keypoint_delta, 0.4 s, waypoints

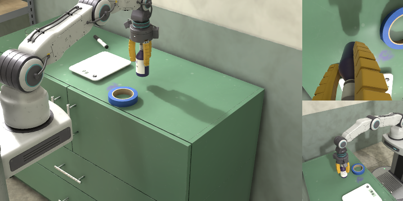R -29 882 1757, 2 100 3, -58 4 -81, 49. Camera 985, 0 52 86, 100 0 0

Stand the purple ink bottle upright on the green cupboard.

R522494471502500493501499505
